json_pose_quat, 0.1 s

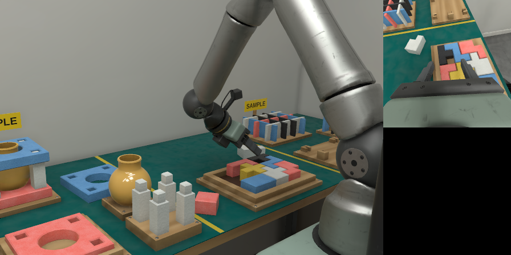R 469 -162 91, -8 -77 -64, -100 10 0, 67. Base. Camera -258 638 440, 75 -61 -27, -63 -78 2
{"arm": {"position": [0.469, -0.162, 0.091], "rotation": [0.316, 0.608, -0.670, 0.284], "gripper": 0.067}, "base": [0.000, 0.000, 0.000]}

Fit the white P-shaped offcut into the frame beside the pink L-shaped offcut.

{"arm": {"position": [0.505, -0.204, 0.090], "rotation": [0.318, 0.581, -0.701, 0.264], "gripper": 0.071}}
